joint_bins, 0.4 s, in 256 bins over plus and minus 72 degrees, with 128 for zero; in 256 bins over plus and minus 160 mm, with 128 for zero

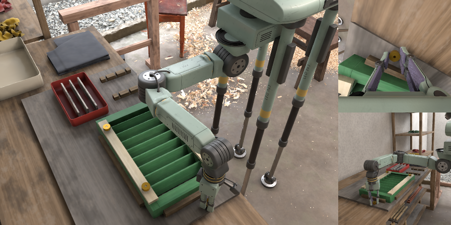R joints 5 95 -85 98 -85 94 -24, 602 366 39, 1 0 -100, 88 47 1, 26. Torso joints 587. Base. Camera 1007 747 981, -39 -59 -71, -83 56 0

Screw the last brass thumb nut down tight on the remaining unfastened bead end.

128 129 129 128 129 128 128 1 128 128 128 128
